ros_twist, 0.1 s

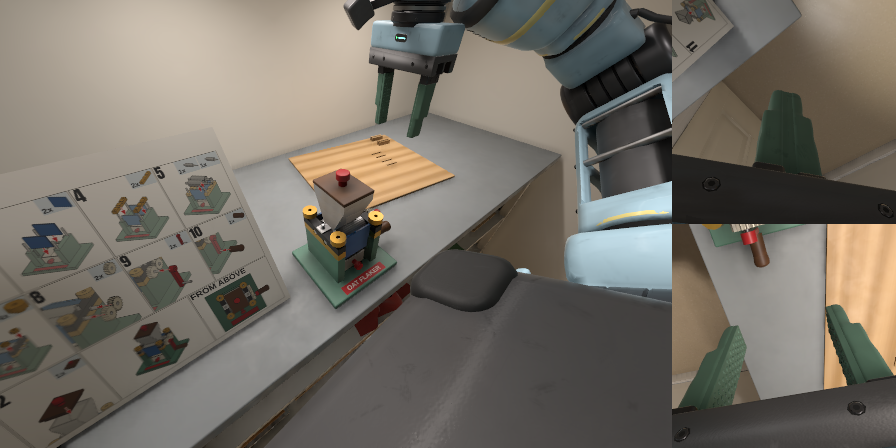R 407 -382 252, 1 0 -100, 100 -8 1, 60. L 377 354 252, 0 0 -100, -57 82 0, 0. Base. Head -42 44. Camera 191 -55 385, 54 -48 -69, -67 -75 0

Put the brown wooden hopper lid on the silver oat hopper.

right_twist: {linear: {x: 0.010, y: -0.123, z: -0.030}, angular: {x: 0.00, y: 0.00, z: 0.00}}
right_gripper: {position: 0.060}
left_twist: {linear: {x: 0.000, y: 0.000, z: 0.000}, angular: {x: 0.00, y: 0.00, z: 0.00}}
left_gripper: {position: 0.000}
cmd_vel: {linear: {x: 0.000, y: 0.000}, angular: {z: 0.00}}
head: {pan: 0.00, tilt: 0.00}
